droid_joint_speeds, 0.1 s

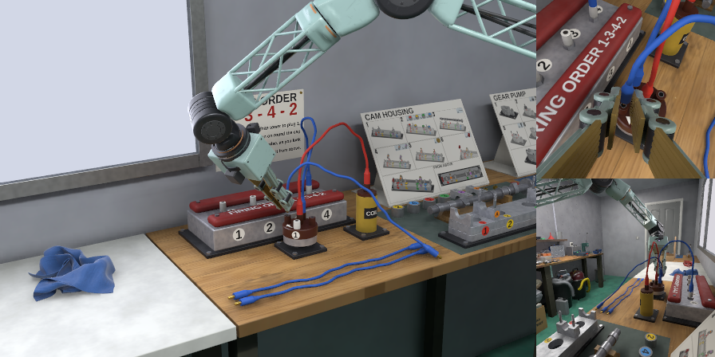R joints 38 64 65 -35 80 137, 605 -685 136, -64 -22 -74, -34 94 1, 14. Torso joints 221. Camera 1348 615 653, -46 -84 -29, -87 48 -3

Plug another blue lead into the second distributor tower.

[0.00, 0.03, 0.01, 0.00, -0.04, 0.02, 1.00, 0.000]
